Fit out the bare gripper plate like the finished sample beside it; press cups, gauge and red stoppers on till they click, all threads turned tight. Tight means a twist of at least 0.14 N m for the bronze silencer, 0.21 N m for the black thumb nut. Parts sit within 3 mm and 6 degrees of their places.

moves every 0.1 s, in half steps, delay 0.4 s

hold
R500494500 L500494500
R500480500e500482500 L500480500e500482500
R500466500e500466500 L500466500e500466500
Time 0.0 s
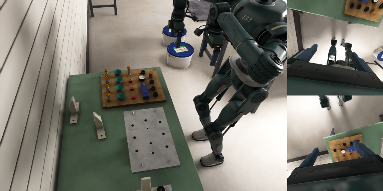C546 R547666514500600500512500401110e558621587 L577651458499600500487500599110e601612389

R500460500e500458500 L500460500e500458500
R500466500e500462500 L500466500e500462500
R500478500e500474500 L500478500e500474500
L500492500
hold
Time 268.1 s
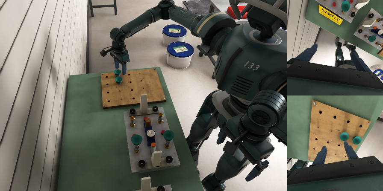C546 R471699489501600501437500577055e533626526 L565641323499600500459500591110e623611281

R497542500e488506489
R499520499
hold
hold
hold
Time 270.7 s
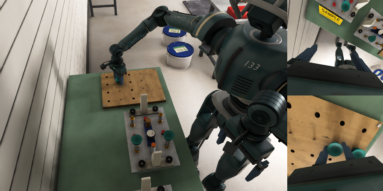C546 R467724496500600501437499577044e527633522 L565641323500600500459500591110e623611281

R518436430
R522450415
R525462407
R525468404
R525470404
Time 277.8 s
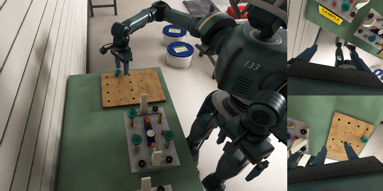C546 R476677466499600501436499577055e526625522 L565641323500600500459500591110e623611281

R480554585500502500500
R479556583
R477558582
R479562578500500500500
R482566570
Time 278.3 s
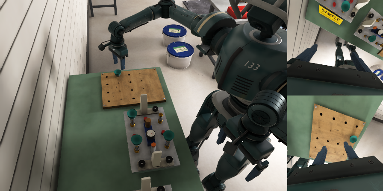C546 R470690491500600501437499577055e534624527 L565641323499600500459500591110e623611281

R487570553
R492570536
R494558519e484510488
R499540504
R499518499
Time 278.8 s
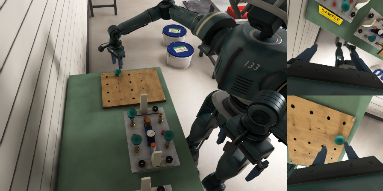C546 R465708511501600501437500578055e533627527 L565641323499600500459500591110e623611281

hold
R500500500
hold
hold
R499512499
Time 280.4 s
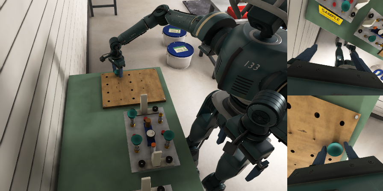C546 R465724513500600501437499578050e529632523 L565641323500600500459500591110e623611281

R500500500500500500492
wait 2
R501474499
R507448493
R528444469
R549454442
R559462429
R563466425499500499500
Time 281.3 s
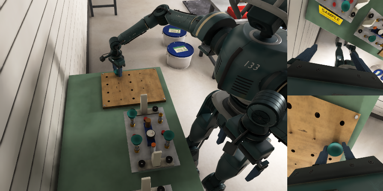C546 R465720513500600501437499578044e531629525 L565641323500600500459500591110e623611281

R564470423
R563472425
R561472423
R561472423
R560472422
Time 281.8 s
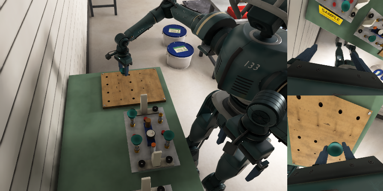C546 R479708495500600501437499578044e539624530 L565641323500600500459500591110e623611281

R555470418
R552470415
R549472415
R548472414
R545470411e442514456
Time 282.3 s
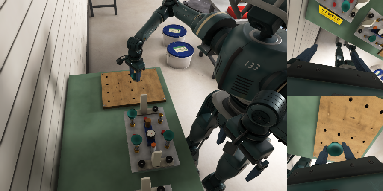C546 R494701476500600501437499578044e539623530 L565641323500600500459500591110e623611281

R542472411e436516442
R539470409
R538472407
R535472408
R533472409
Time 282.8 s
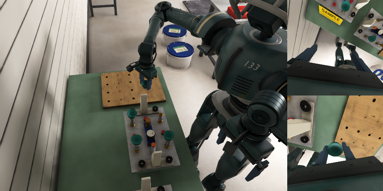C546 R508692449500600501437499578044e524629519 L565641323500600500459500591110e623611281

R533474409
R534480415e458504397
R530488425e468500410
R519506452
R506522481499498499500
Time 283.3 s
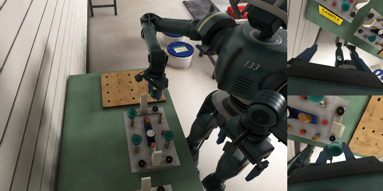C546 R518684423500600501437500578044e506634494 L565641323500600500459500591110e623611281

R501518496
R500506500500500500500
hold
hold
R500500500
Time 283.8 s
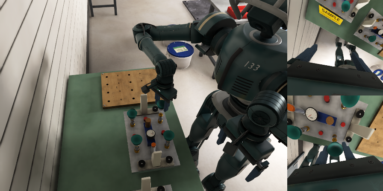C546 R523685409501600501437500577044e502636481 L565641323500600500459500591110e623611281

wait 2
R500508500
R501516499
R501520499
R500518500
R500518500
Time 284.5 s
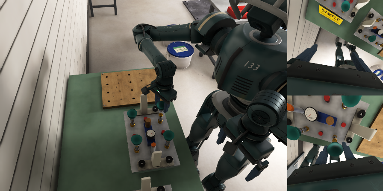C546 R523685409501600501437500577044e502636481 L565641323500600500459500591110e623611281

R500518500
R500518500
R500516500
R500510500
hold
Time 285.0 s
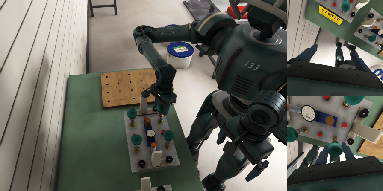C546 R523691409501600501437500577044e503639481 L565641323500600500459500591110e623611281

hold
R500516500
R500524500
R501526501
hold
R500514503500500497500
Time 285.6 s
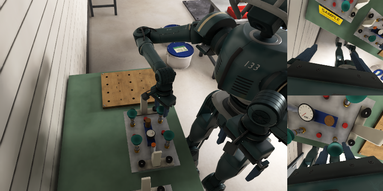C546 R523693409500600501437500577044e503640481 L565641323499600500459500591110e623611281

R500506503
R501504501
hold
hold
hold
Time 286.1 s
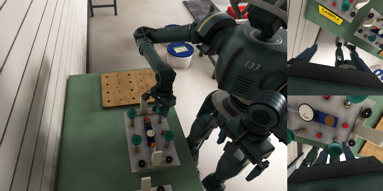C546 R523693409500600500436500577044e503640481 L565641323500600500459500591110e623611281

R500504500501500499511
hold
R500502500
hold
hold
hold
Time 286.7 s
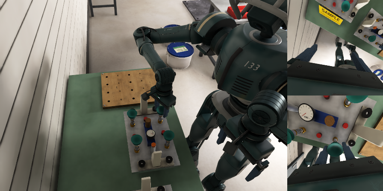C546 R523694409501600500436500577053e503640481 L565641323499600500459500591110e623611281

R500470500
R499438504
R491422519
R484420539500500500515
R471438565
R463464585
R457484596
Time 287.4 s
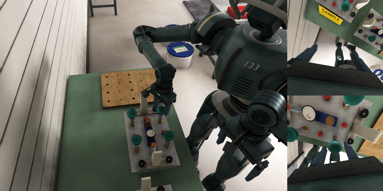C546 R523685410501600500436500577055e502635483 L565641323500600500459500591110e623611281

R455498597e561476603
R455512597
R457520596
R458530594
R458538591
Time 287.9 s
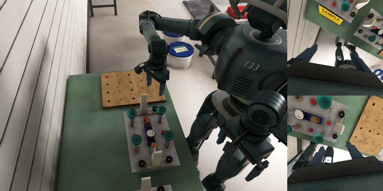C546 R514673431501600500436501577070e514627508 L565641323500600500459500591110e623611281

R459544587
R463544580
R471536565
R478526548
R489514525
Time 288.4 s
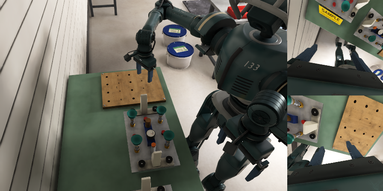C546 R503679455501600500436501577070e530624525 L565641323500600500459500591110e623611281

R496504507
hold
hold
hold
hold
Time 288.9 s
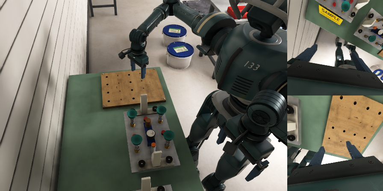C546 R497688471501600500436501577070e540622531 L565641323500600500459500591110e623611281

R500500497
hold
hold
hold
hold
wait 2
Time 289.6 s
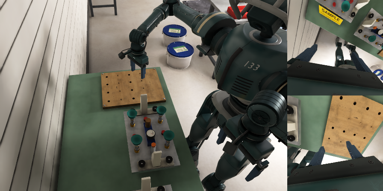C546 R496688471501600500436500577070e539622531 L565641323500600500459500591110e623611281

hold
hold
hold
hold
hold
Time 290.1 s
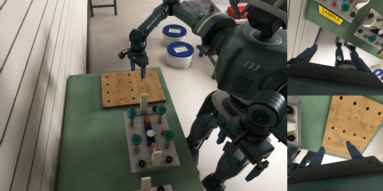C546 R496688471501600500436500577070e539622531 L565641323500600500459500591110e623611281

hold
hold
hold
hold
hold
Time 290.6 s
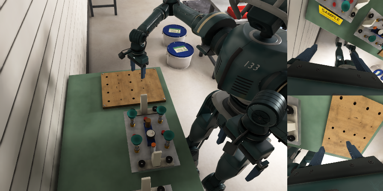C546 R496688471501600500436500577070e539622531 L565641323500600500459500591110e623611281

done
